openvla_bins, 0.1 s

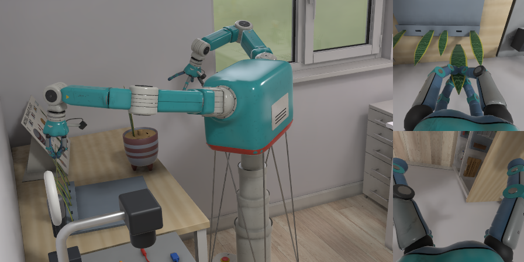R -45 -205 2426, -31 85 42, -93 -36 7, 126, tips 0 -94 107, 94 0 109, 0 95 109, -95 0 109. L -478 80 1709, -10 94 31, 87 23 -43, 2, tips 0 9 122, 8 0 122, 0 -6 123, -6 0 123. Base. Camera 920, -5 -93 -35

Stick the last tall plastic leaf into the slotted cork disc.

128 128 128 128 128 128 255 128 128 128 128 128 128 128 128 128 128 128 128 132 119 127 127 134 130 0 128 127 127 126 128 126 128 130 126 130 128 126 128 128 128
